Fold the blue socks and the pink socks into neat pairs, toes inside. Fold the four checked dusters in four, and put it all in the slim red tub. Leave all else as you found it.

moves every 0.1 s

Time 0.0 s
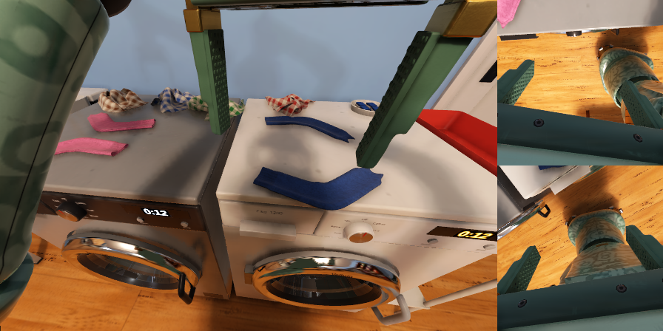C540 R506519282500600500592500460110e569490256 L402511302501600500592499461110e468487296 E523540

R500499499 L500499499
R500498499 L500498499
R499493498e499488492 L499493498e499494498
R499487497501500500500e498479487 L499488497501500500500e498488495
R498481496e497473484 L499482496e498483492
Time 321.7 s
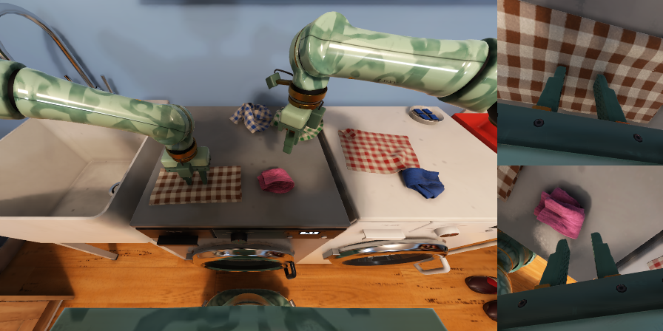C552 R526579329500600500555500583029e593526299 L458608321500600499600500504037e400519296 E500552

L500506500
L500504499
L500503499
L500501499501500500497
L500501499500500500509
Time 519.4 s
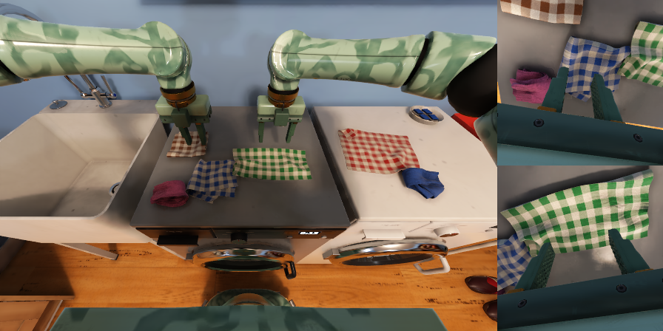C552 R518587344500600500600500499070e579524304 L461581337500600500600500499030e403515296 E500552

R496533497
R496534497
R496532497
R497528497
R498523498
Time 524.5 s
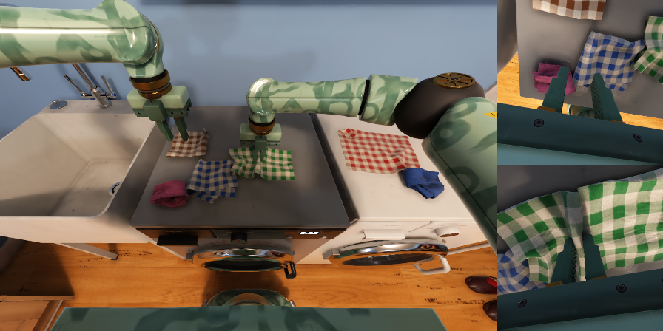C552 R507606342500600500600500499011e569535307 L450574333500600500600500499030e393512289 E500552

R495484499 L477486491
R492482500 L477487490
R489480499 L478488489
R487479499 L481490490
R485480499 L485492492
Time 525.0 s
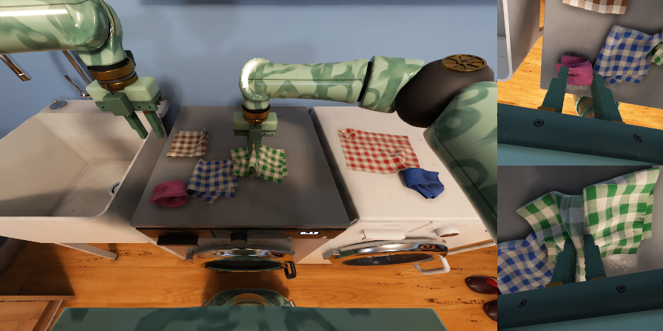C552 R502596342500600500600500499011e565529307 L438567328500600500600500499030e384511280 E500552

R483481500 L492496495
R480481500
R479482500 L500499500
R478484499
R480486499
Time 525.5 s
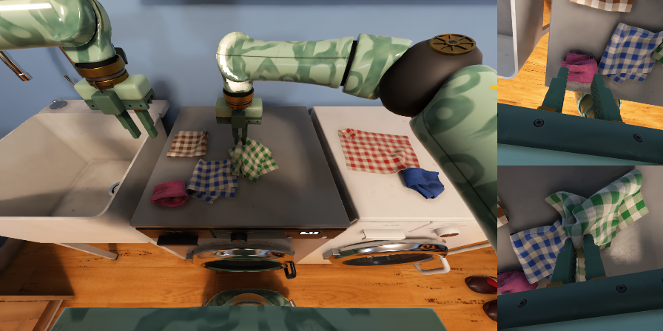C552 R492587342500600500600500499011e555524307 L436566327500600500600500499030e383511279 E500552

R483489500
R487492500
R491494500
hold
R499499499
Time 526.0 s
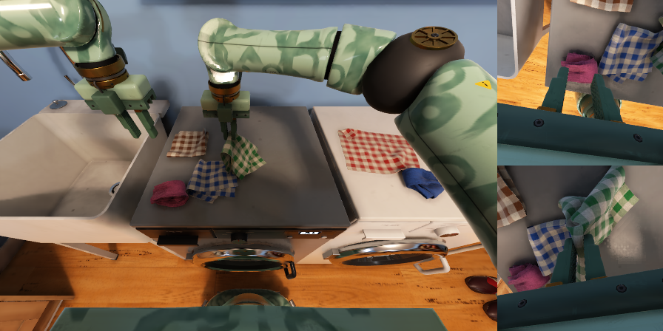C552 R486583342500600500600500498011e549523306 L436566327500600500600500499030e383511279 E500552

hold
hold
hold
hold
hold
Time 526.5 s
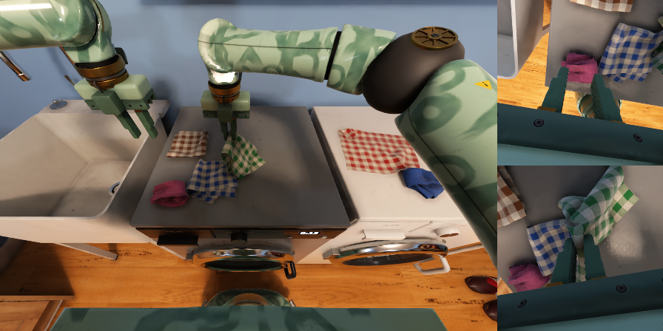C552 R486583342500600500600500499011e549523306 L436566327500600500600500499030e383511279 E500552

hold
hold
hold
hold
hold
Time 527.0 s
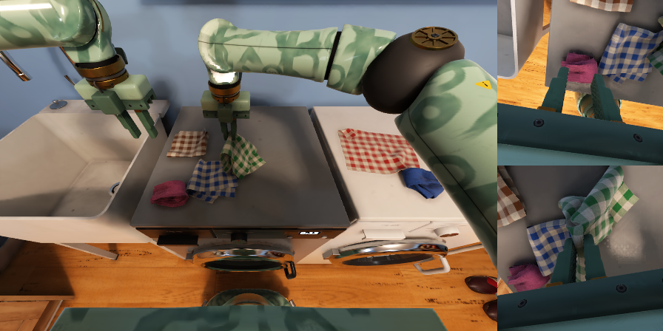C552 R486583342500600500600500498011e549523306 L436566327500600500600500499030e383511279 E500552

hold
hold
hold
hold
hold
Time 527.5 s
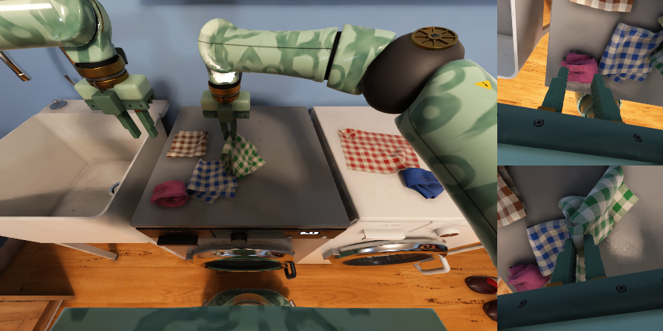C552 R486583342500600500600500498011e549523306 L436566327500600500600500499030e383511279 E500552

hold
hold
hold
hold
hold
